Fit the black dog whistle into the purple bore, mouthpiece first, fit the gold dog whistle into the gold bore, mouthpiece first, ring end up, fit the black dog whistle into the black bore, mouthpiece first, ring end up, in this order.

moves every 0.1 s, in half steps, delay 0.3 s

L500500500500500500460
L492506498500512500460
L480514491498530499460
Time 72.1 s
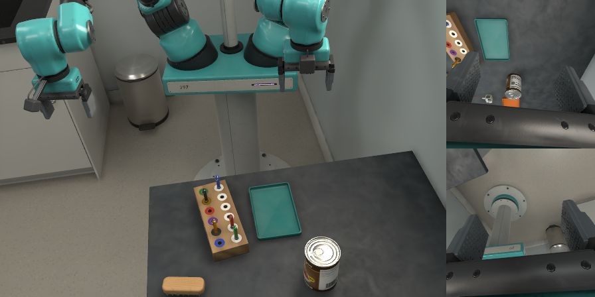C544 R391669464500600500400500509094 L530666468500600500600500492094

L460528481496554495460
L440542472496572495460
L425550465497582494464
L419554464495586493500
L416558462495588493500
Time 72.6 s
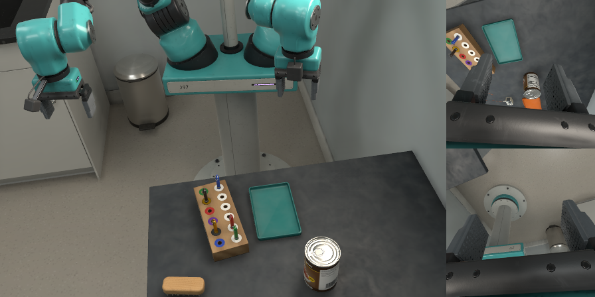C544 R391669464500600500400500509094 L524670465502600498593498463062

L416558462496588491500
L416558462497586489500
L416556462499584490500
L416558462500586488500
L417556463498586487500
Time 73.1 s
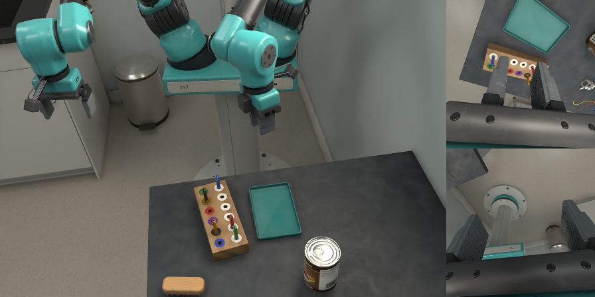C544 R391669464500600500400500509094 L502685455506600492537491407030

L416556462498584487500
L416558462499586486500
L423552464502584485500
L431546467503580483500
L445536475501564487500
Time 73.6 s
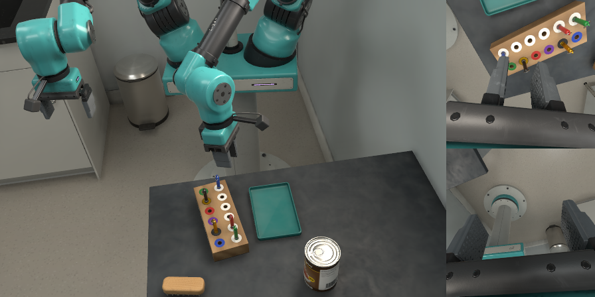C544 R391669464500600500400500509094 L479701445509599486458491410030

L465524484501544491500
L484512491500524496500
hold
hold
L499502502
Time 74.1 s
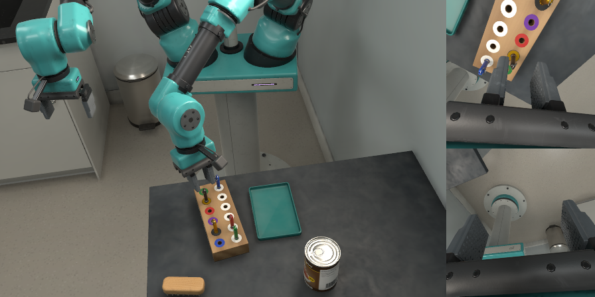C544 R391669464500600500400500509094 L465711438512598482414501448030

L500514507
L503530515
L505550519498502499500
L503564518
L503564511
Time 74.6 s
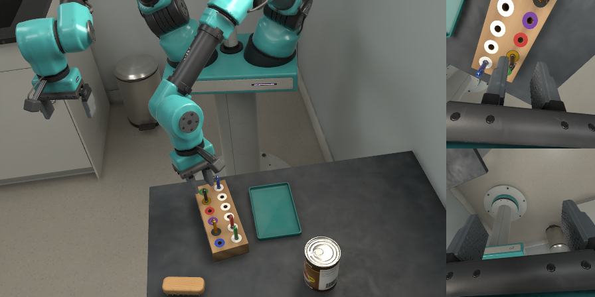C544 R391669464500600500400500509094 L464713439512598482414501450030

L501552503
L500538500
L500524500
L500512500
hold
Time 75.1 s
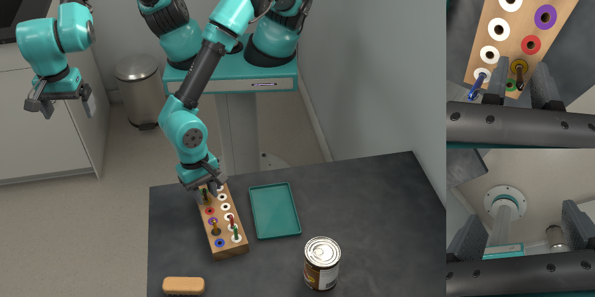C544 R391669464500600500400500509094 L465728442512598481413501450030

L500500500
L500500500500500500470
hold
hold
hold
hold
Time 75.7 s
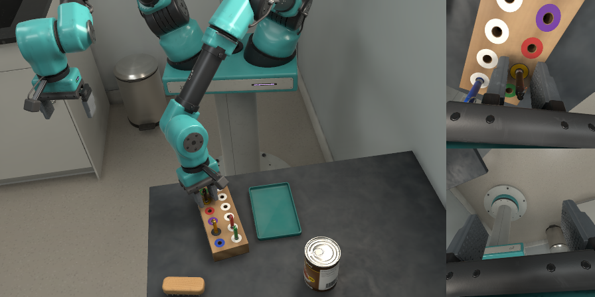C544 R391669464500600500400500509094 L465730442512597481413501450026

hold
hold
hold
L500490500
L500478500
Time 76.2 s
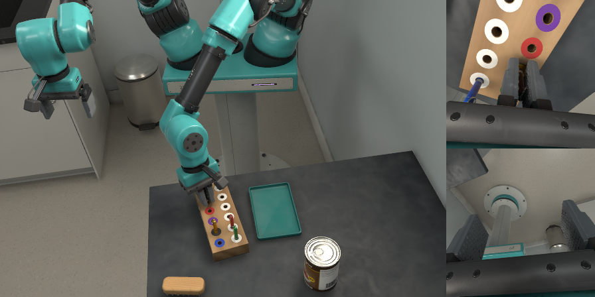C544 R391669464500600500400500509094 L465731442512597481413501450009

L500466500
L500460500
L500456500
L502460497
L507472472
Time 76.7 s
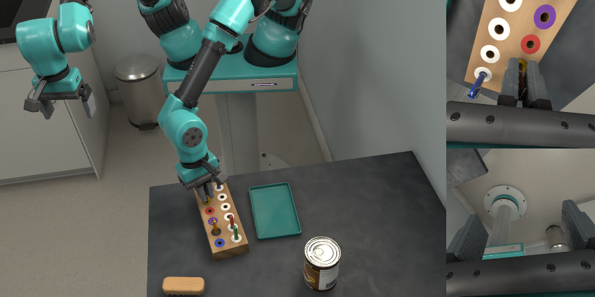C544 R391669464500600500400500509094 L465725442512597481413501450009

L514482445
L517498431
L517508431
L513518450
L507520476
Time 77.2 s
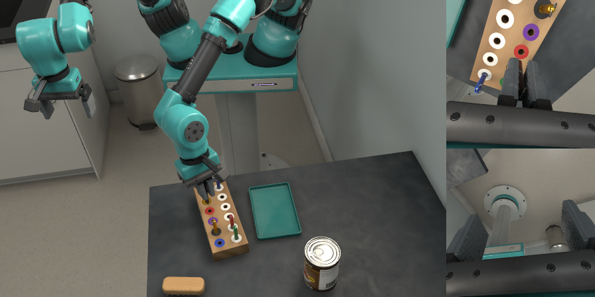C544 R392669464500600500400500509094 L467717434512598482413501450009

L500514493
hold
hold
hold
L500506500
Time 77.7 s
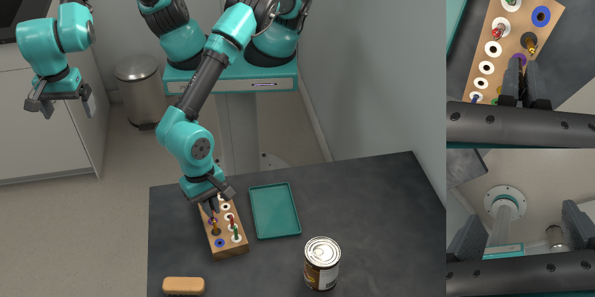C544 R391669464500600500400500509094 L469721425512598481413501450009

L500510500
L502512501
L500512500
L500518500
L500524500
L500526500
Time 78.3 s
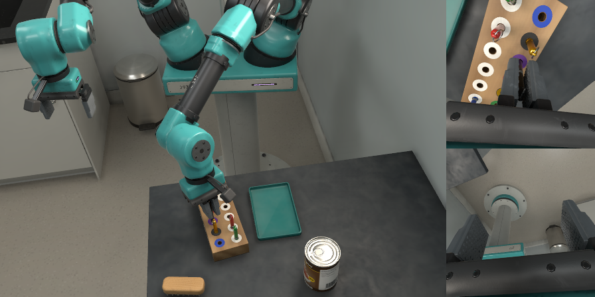C544 R391669464500600500400500509094 L469723425512597481413501450009

L500526500
L500520500
L500514500
hold
hold
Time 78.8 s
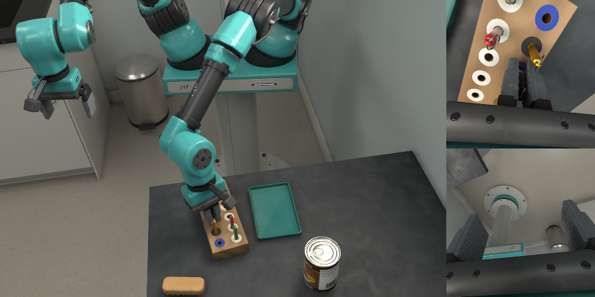C544 R391669464500600500400500509094 L469729425512597481413501450009

L500500500500500500521
hold
hold
hold
L500498500
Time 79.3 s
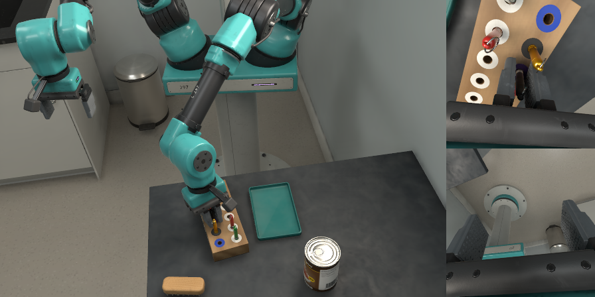C544 R391669464500600500400500509094 L469731425512597481413501450020

L500486500
L500470500
L498448499
L500432496
L506440478
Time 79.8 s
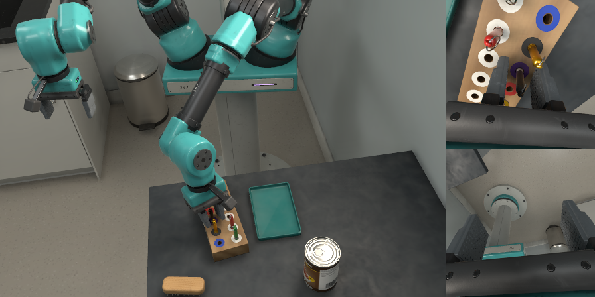C544 R391669464500600500400500509094 L469728425512597481413501450030

L512464460
L511490462
L509504473
L504508486
hold
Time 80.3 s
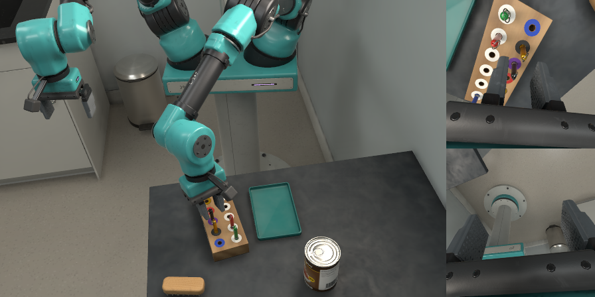C544 R391669464500600500400500509094 L471715420512598481413501450030

hold
hold
L500520500
L500540500499502502500
L500556500
L500554500
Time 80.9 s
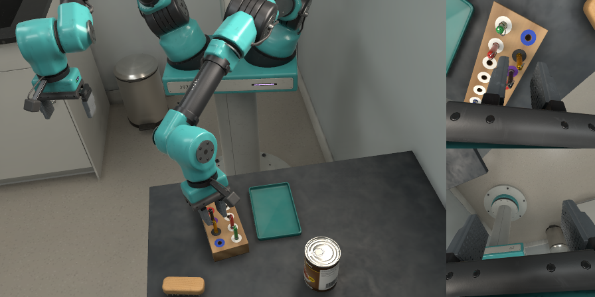C544 R391669464500600500400500509094 L472716417512598481413501450030

L500546500
L500528500
L500514500
L500506500
hold
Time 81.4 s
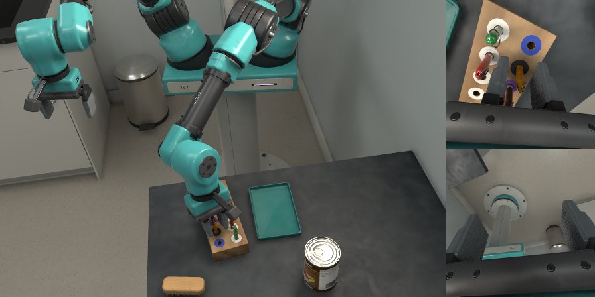C544 R391669464500600500400500509094 L472729417511598481413500451030

L500500500500500500470
L500498500
hold
hold
hold
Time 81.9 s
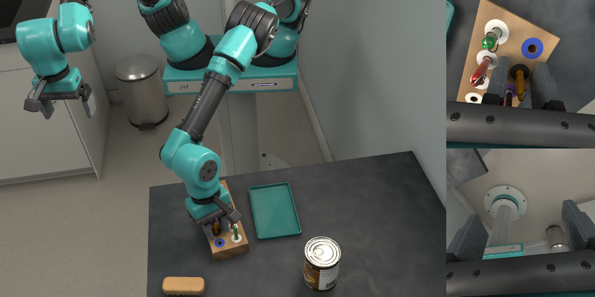C544 R391669464500600500400500509094 L471731417511598481413500451029

hold
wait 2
L500490500
L500478500
L500466500
L500462500
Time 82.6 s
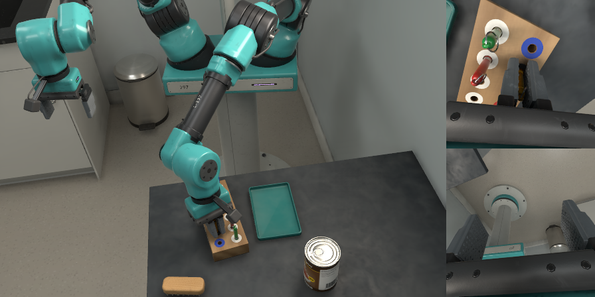C544 R391669464500600500400500509094 L471731417511598481413500451009

L500458500
L500456500
L499444506
L495434516
L487446546
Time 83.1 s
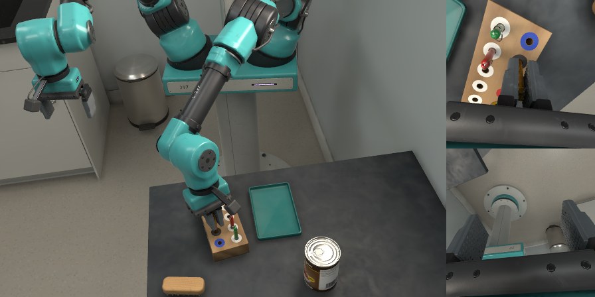C544 R391669464500600500400500509094 L471722417511598481413500451009

L482472578
L478490594
L479508592
L484538567
L491562539
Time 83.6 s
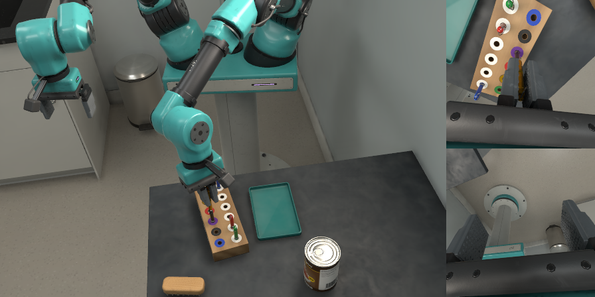C544 R391669464500600500400500509094 L469709427511597480413500451009

L495560516
L500540504
L500520500
hold
hold
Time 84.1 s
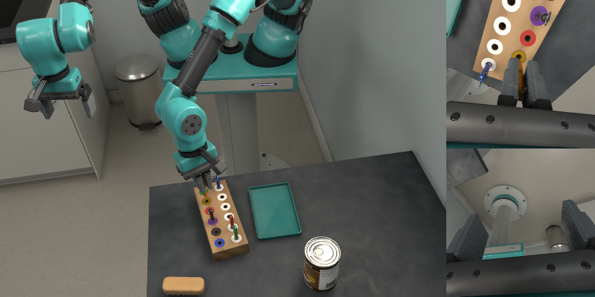C544 R391669464500600500400500509094 L465719442511597481413500451009

hold
L500504500
L500510500
L500512500
L500512500
L500518500
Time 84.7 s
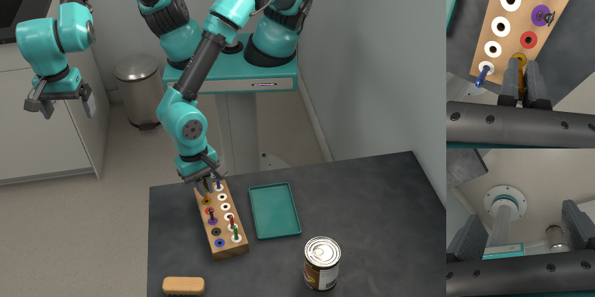C544 R391669464500600500400500509094 L465721442511597481413500451009

L500526500
L500528500
L500524500
L500518500
L500514500
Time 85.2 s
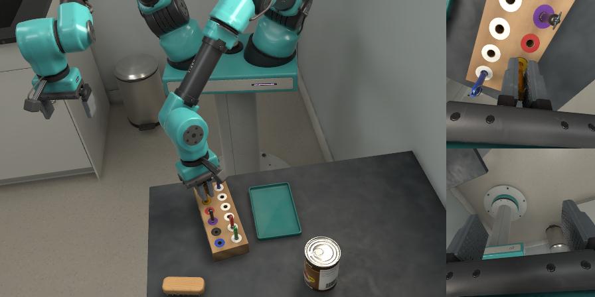C544 R391669464500600500400500509094 L465726442511598481413500451009

hold
hold
hold
L500500500500500500521
hold
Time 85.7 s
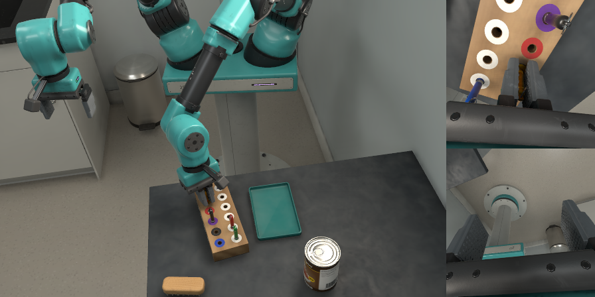C544 R391669464500600500400500509094 L465731442511597481413500451009

hold
hold
hold
hold
L500490500
L500470500
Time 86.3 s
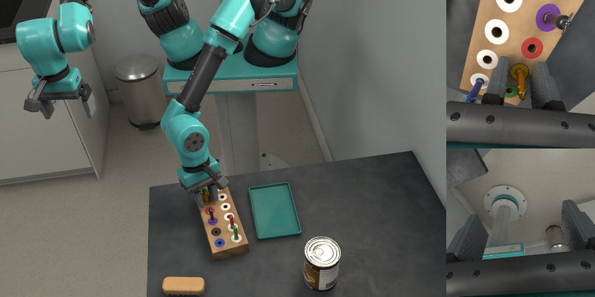C544 R391669464500600500400500509094 L465731442511597481413500451030

L501446494
L503424483
L509430461
L516462433
L520494426
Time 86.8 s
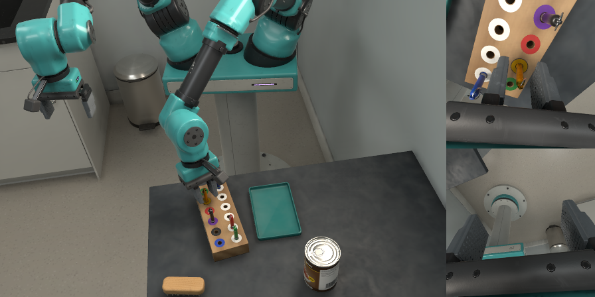C544 R391669464500600500400500509094 L465725441511597481413500451030

L515508444
L508510467500500500500
hold
hold
hold
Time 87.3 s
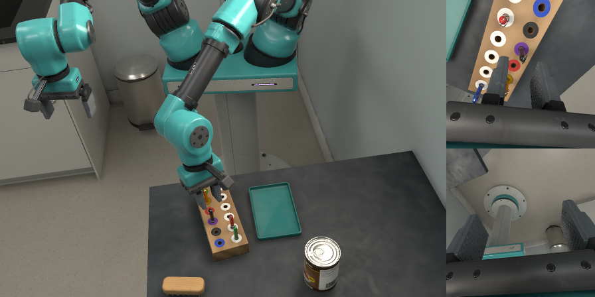C544 R391669464500600500400500509094 L469716427511598481413500451030

hold
L500520500
L500540500
L500554500
L500554500
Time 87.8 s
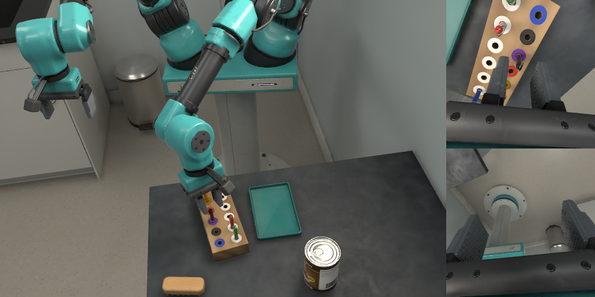C544 R391669464500600500400500509094 L469717425511598481413500451030

L500546500
L500528500
L500514500
hold
hold
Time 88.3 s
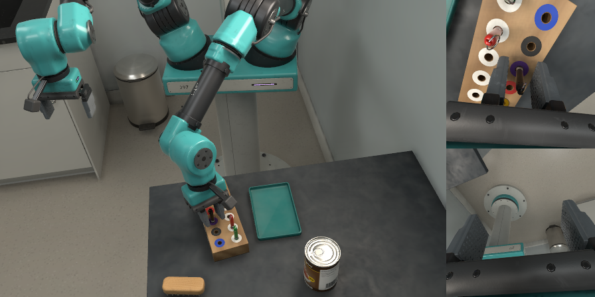C544 R391669464500600500400500509094 L469729425511598481413500451030

L500500500501500498470
hold
hold
hold
hold
hold
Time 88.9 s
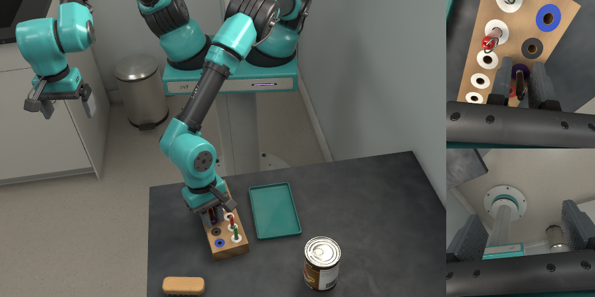C544 R391669464500600500400500509094 L469731425512598482413501451019

hold
hold
L500490500
L500478500
L500466500
L500462500
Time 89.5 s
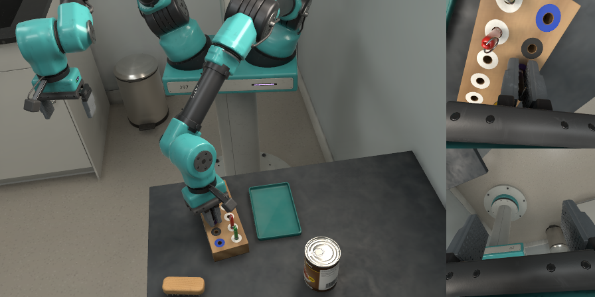C544 R391669464500600500400500509094 L469731425512598481413501451009

L500458500
L500460496
L506474474
L513490454
L513510459
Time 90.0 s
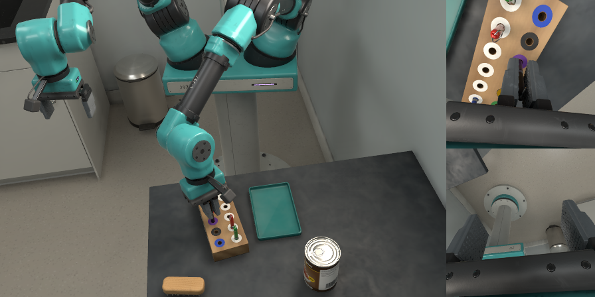C544 R391669464500600500400500509094 L469722425512598481413501451009

L505520475
L501518491
hold
hold
hold
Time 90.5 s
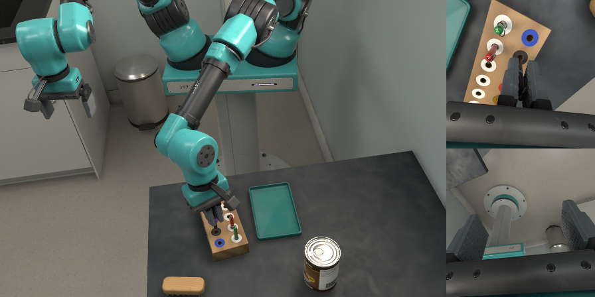C544 R391669464500600500400500509094 L471720417512598482413501451009

L500504500
L500510500
L500512500
L500512500
L500518500
